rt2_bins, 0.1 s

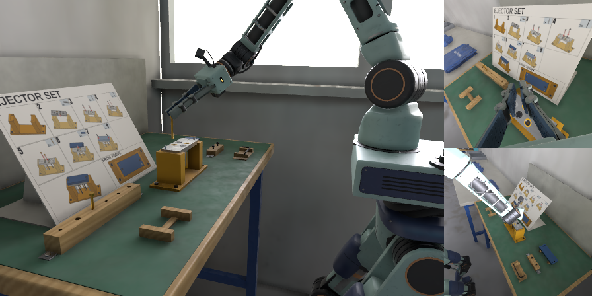R 582 38 200, 50 65 -57, 80 -60 0, 11. Base. Camera 140 865 346, 33 -91 -26, -94 -34 2

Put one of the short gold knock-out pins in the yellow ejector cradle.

0 127 127 127 127 129 127 255 128 128 128
